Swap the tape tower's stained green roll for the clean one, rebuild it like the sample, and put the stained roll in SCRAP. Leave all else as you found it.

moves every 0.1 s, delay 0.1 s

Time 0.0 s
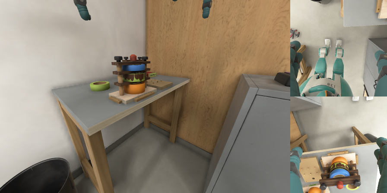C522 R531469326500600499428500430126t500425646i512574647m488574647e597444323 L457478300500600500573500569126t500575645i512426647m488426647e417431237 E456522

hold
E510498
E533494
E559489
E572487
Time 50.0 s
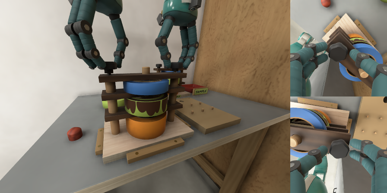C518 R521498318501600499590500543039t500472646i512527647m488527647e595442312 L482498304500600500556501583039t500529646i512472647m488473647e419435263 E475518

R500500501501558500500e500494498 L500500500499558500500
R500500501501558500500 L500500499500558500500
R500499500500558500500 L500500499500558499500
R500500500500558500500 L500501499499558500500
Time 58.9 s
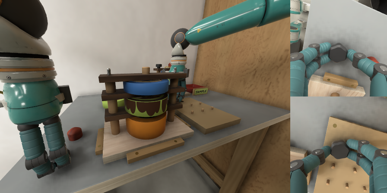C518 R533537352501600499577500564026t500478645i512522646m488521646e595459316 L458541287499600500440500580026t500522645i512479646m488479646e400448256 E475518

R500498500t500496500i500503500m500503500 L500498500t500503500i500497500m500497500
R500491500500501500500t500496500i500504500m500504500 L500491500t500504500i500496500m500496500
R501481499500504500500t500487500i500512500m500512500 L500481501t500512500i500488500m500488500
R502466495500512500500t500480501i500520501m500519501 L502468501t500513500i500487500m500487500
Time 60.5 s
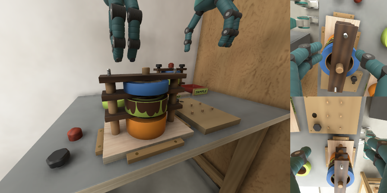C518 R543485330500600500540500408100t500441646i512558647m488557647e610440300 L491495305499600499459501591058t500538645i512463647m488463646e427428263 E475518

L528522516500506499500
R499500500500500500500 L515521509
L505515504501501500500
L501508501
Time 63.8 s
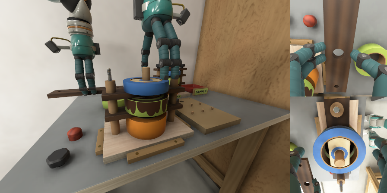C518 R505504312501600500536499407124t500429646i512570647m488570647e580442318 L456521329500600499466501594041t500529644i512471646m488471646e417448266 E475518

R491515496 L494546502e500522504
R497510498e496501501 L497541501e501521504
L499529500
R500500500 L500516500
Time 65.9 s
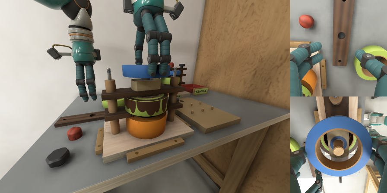C518 R501499311501600500536499407104t500438647i512559647m488559647e575440319 L458519328499600500466500594058t500539646i512463647m488463646e417448266 E475518

R527482510 L529460489
R539493514 L533463488
R546500517e545503482 L536466487
R549503518e545503478 L538470486
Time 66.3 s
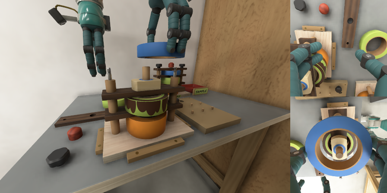C518 R512490315500600500535500407104t500439646i512559647m488559647e587438315 L470501323499600500466500594058t500539646i512463647m488463646e422437266 E475518

R549504517 L541475485
R548505517 L543482484
R548505518 L542494485
R549505518 L538508486
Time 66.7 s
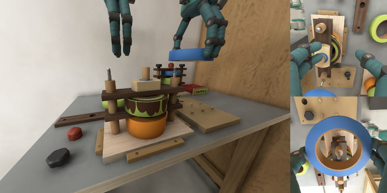C518 R533492323500600499536499407104t500439646i512559647m488559647e606440304 L488490317499600500466500594058t500539646i512463647m488463646e433431266 E475518

R549504518 L529526490
R548505518 L519539493
R548508517 L510544496e504516507
R547510517 L504538499
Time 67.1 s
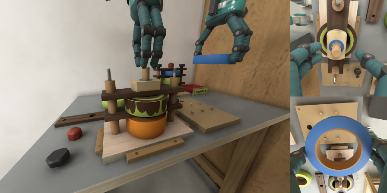C518 R555495331500600499536499407104t500439646i512559647m488559647e618442292 L501500312499600499466500594058t500539646i512463647m488463646e440434269 E475518

R545514516 L500527500
R544519516 L499516500
R541527515 L500508500
R537532513
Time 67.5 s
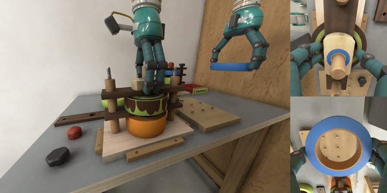C518 R575500339500600499536499407104t500439646i512559647m488559647e625443283 L502512311499600499466500594058t500539646i512463647m488463646e440438271 E475518

R531537511
R526542509
R519546507501500499500
R514548505
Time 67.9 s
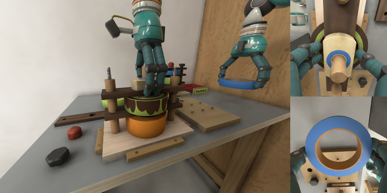C518 R589517344500600499535499407104t500439646i512559647m488559647e626444281 L502513311499600499466500594058t500539646i512463647m488463646e440439271 E475518

R508544503
R505538502
R502527501
R500517500
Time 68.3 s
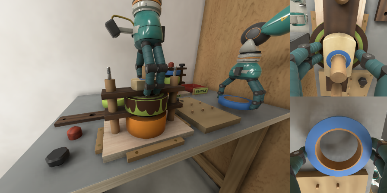C518 R594537346500600500535500406104t500439646i512559647m488559647e625446285 L502513311499600499466500594058t500539646i512463647m488463646e440439271 E475518

R500508499
hold
R500500500
hold
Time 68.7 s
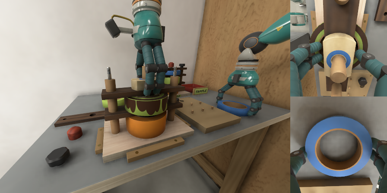C518 R594541346500600500535500406104t500439646i512559647m488559647e624447287 L502513311499600499466500594058t500539646i512463647m488463646e441439271 E475518

Rt500509502i500493501m500492501 Lt500496500i500504500m500504501
Rt500503500i500498500m500497500 L500500500500499500500t500488500i500512500m500512501
Rt500499500i500501500m500501500 Lt500488500i500512500m500512500
R500499500t500498500i500502500m500502500 Lt500488500i500512500m500511500
Rt500497500i500503500m500503500 Lt500493498i500504499m500505498
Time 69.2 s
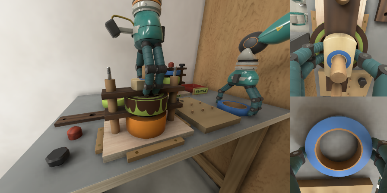C518 R594541346500600500535500406107t500437646i512560647m488560647e624447287 L502513311499600499465500594044t500532646i512470647m488470647e440439271 E475518

Rt500497500i500504500m500504500 L500501500t500481493i500512496m500513496
Rt500493500i500507500m500507500 Lt500471487i500521492m500522492
Ri500506500 Lt500471488i500522493m500523493
R500499500t500497500i500504500m500504500 Lt500470488i500524492m500526492
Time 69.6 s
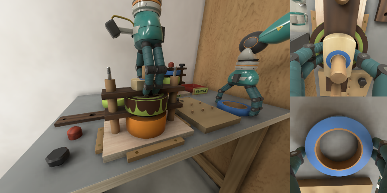C518 R594541346500600500535500406116t500432646i512565647m488566647e624447287 L502513311499600499465500594042t500529645i512470646m488470647e441439271 E475518

R499493499i500502500
R496484498m500501500 L500498499
R487474496 L500492499
R477467492 L500484500
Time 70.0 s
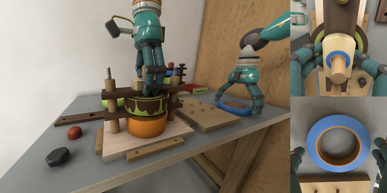C518 R593538345500600500535500406124t500429646i512570647m488570647e625446285 L502513311499600499465500594041t500529645i512470646m488470647e440439271 E475518

R468468488 L500475500
R462472486 L500468500
R458476485 L500466500
R456480485 L500466500
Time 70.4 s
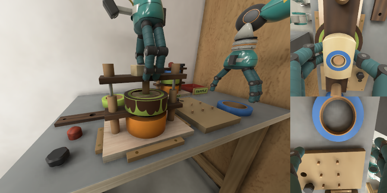C518 R580524340501600500535500406124t500429646i512570647m488570647e625444284 L502503311499600499465500594041t500529645i512470646m488470647e441434270 E475518

R455483484 L500469500
R453485483499500501500 L499473499
R453487484 L490484497
R452488483 L479493495
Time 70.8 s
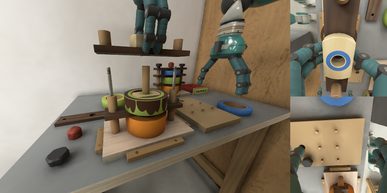C518 R560516333501600500535500406124t500429646i512570647m488570647e621446291 L502489311499600499465500594041t500529645i512470646m488470647e441428267 E475518

R452489483e476501527 L466500491
R452490483e472499528 L456503488
R452490483 L452504487
R452491483 L451503487
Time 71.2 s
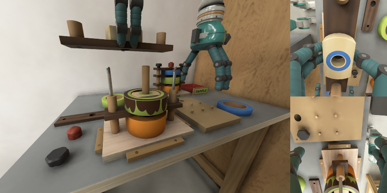C518 R540511325501600500536500407124t500429646i512570647m488570647e610446303 L488488307499600500465500594041t500529645i512470646m488470647e428427263 E475518

R452493482 L450504487
R452496482 L451504487
R453502483e457500522 L452503486
R455507484 L451503486
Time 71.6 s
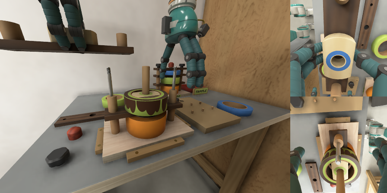C518 R518508317501600500535499407124t500429646i512570647m488570647e593448315 L466490302500600500465500594041t500529645i512470646m488470647e409428253 E475518

R463517486 L451503487
R473524490 L452504487
R486521495 L457502488e475504471
R496515498 L463502489e480502473
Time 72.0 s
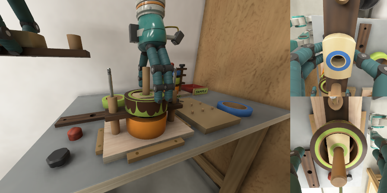C518 R502515311501600500536499407124t500429646i512570647m488570647e576451322 L445492296500600500465500594041t500529645i512470646m488470647e394431241 E475518

R500508499 L474501493
L484500496
L493501498
hold
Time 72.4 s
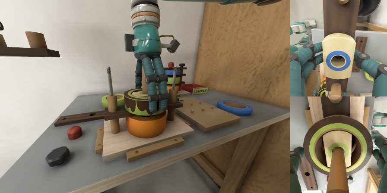C518 R501518311501600500536499407124t500429646i512570647m488570647e574453323 L432492293500600500465500594041t500529645i512470646m488470647e387431232 E475518

L500499500
hold
Rt500504500i500496500m500496500
Rt500512500i500489500m500488500
Ri500489500
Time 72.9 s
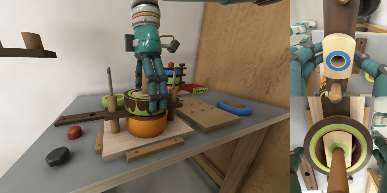C518 R501518311501600500536499407119t500431646i512568647m488568647e575453323 L431492292499600500465500594041t500529645i512470646m488470647e387431232 E475518

Rt500509499i500489499m500489499
Rt500498500i500501500m500500501
R500499500t500504502i500498501m500497501
Rt500510503i500494502m500494502
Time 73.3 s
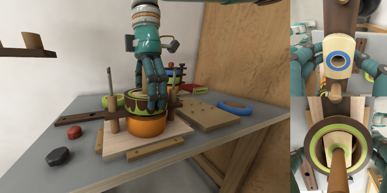C518 R501518311501600500536499407107t500436645i512560646m488560646e575453323 L431492292499600500465500594041t500529645i512470646m488470647e387431232 E475518

Rt500512503i500491502m500492502
Rt500514501i500488501m500488501
hold
R500499500t500513501
R500492500
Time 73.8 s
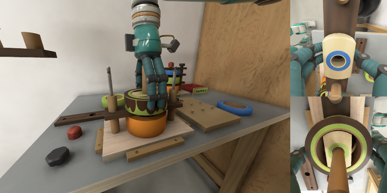C518 R501518311501600500536499407104t500438646i512559647m488559647e575453323 L431492292499600500465500594041t500529645i512470646m488470647e387431232 E475518

R500482500500500501500
R500473500e501485496
R500467500e500480495
R500464500
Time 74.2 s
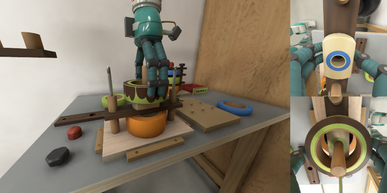C518 R501509311500600500536500407104t500438646i512559647m488559647e575450322 L431492292499600500465500594041t500529645i512470646m488470647e387431232 E475518

R500463501
R500462505
R500463511
R499470523
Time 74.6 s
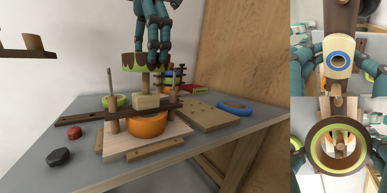C518 R501493313500600500536500407104t500438646i512559647m488559647e576442320 L431493292499600499465500594041t500529645i512470646m488470647e387431232 E475518

R498480535
R498495545
R498509550 Lt500471489i500525492
R498519550
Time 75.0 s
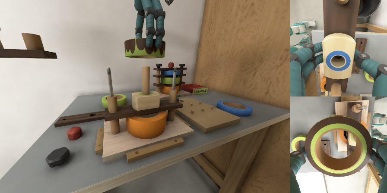C518 R500487329500600499536499407104t500438646i512559647m488559647e574441320 L431493292499600500465500594041t500529645i512470646m488470647e387431232 E475518

R498525547
R498533542
R498539537e489517506
R498544531501500499500e489518505
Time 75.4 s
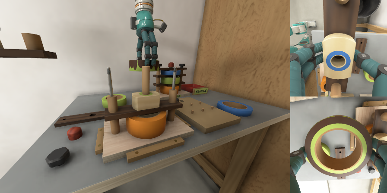C518 R499499349500600499536499407104t500438646i512559647m488559647e569448322 L431492292499600500465500594041t500529645i512471646m488471647e387431232 E475518

R499548525e490521505
R499550518
R500552513
R499548508
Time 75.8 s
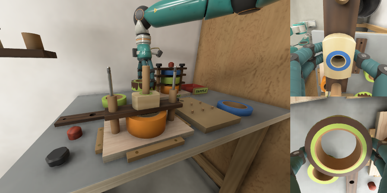C518 R498521359501600499536499407104t500438646i512559647m488559647e565457325 L431492292499600499465500594041t500529645i512471646m488471647e387431232 E475518

R500542504
R500530501
R500518500
R500508500
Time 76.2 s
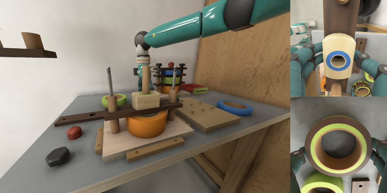C518 R498537361501600499536499407104t500438646i512559647m488559647e563466325 L431492292499600500465500594041t500529645i512471646m488471647e387431232 E475518

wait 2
Rt500507501i500495501m500495501
R500500500t500501500i500500501m500500501
Rt500498500i500502500m500502500
R499498500t500497500i500502500m500502500
R499492500500499500500t500496500i500503500m500503500
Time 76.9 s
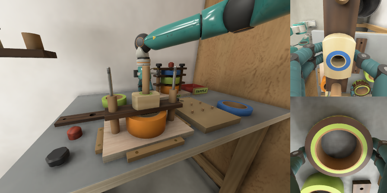C518 R498538361500600499536499407107t500437646i512561647m488561647e563467325 L431492292499600499465500594041t500529645i512471646m488471647e387431232 E475518

R497484500500496500500t500493500i500508500m500508500
R490475499501486501500
R482469499502474501500
R474475499503462501500
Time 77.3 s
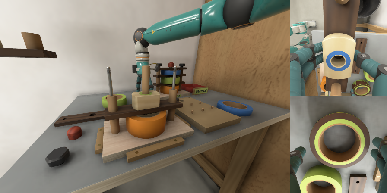C518 R496532361500600500545500410122t500430646i512568647m488568647e562464325 L431492292499600499465500594041t500529645i512471646m488471647e387431232 E475518

R468485500504454501500
R466494499505450500500
R466500499505449499500
R467504499505450498500
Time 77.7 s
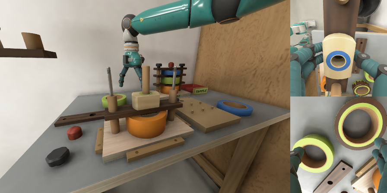C518 R483524360497600505590505457124t500428646i512570647m488570647e553462325 L431492292499600499465500594041t500529645i512471646m488471647e387431232 E475518

R467506499506451498500
R470507500506456498500
R475507500505462498500
R482506500503472499500
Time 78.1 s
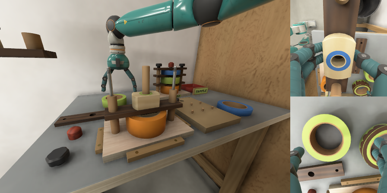C518 R469526360494599509596503528124t500428646i512570647m488570647e540464324 L431492292499600499465500594041t500529645i512471646m488471647e387431232 E475518

R488504500502482499500
R494502500502491500500
R499501500501497500500
hold
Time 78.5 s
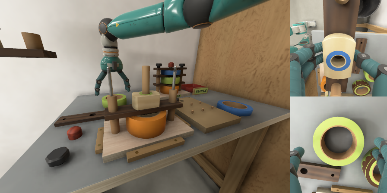C518 R463528360492599511583500556124t500428646i512570647m488570647e535466322 L431492292499600500465500594041t500529645i512471646m488471647e387431232 E475518

hold
R499505500
R499511500
R499518500
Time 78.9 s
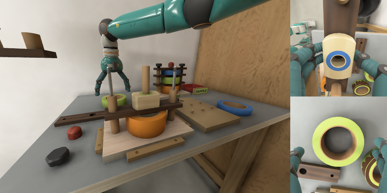C518 R463529360493599511583500556124t500428646i512570647m488570647e535466322 L431492292499600500465500594041t500529645i512471646m488471647e387431232 E475518

R499521500
R500518500
R500511501
R500505500
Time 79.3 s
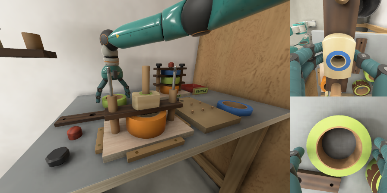C518 R463538360493599511583500556124t500428646i512570647m488570647e534471322 L431492292499600499465500594041t500529645i512471646m488471647e387431232 E475518

hold
hold
hold
R501500501t500508500i500492500m500493500
Rt500512500i500489500m500489500
